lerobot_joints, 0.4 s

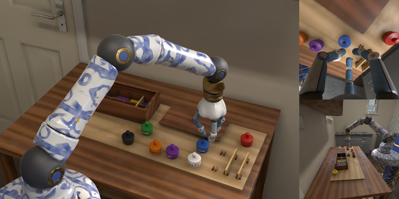R joints 16 45 -25 78 20 61 45, 531 -283 95, -1 1 -100, 2 -100 -1, 21, tips 0 -18 147, 16 9 147, -16 9 147. Torso joints 502. Base. Camera -532 -594 1050, 72 36 -60, 43 -90 -2
{"j1.pos": 15.9, "j2.pos": 45.4, "j3.pos": -24.9, "j4.pos": 78.2, "j5.pos": 20.4, "j6.pos": 61.4, "j7.pos": 44.8, "grip.pos": 15, "thumb_x.pos": 0.0, "thumb_y.pos": -18.4, "thumb_z.pos": 146.6, "index_x.pos": 15.7, "index_y.pos": 9.1, "index_z.pos": 146.9, "middle_x.pos": -16.0, "middle_y.pos": 9.2, "middle_z.pos": 147.0, "t1.pos": 502.0, "forward.pos": 0.0, "left.pos": 0.0, "turn_left.pos": 0.0}

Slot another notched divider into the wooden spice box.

{"j1.pos": 24.9, "j2.pos": 50.5, "j3.pos": -25.2, "j4.pos": 71.4, "j5.pos": 21.3, "j6.pos": 62.2, "j7.pos": 40.1, "grip.pos": 15, "thumb_x.pos": 0.0, "thumb_y.pos": -18.3, "thumb_z.pos": 146.6, "index_x.pos": 16.1, "index_y.pos": 9.4, "index_z.pos": 147.7, "middle_x.pos": -15.9, "middle_y.pos": 9.1, "middle_z.pos": 146.9, "t1.pos": 502.0, "forward.pos": 0.0, "left.pos": -0.1, "turn_left.pos": 0.0}
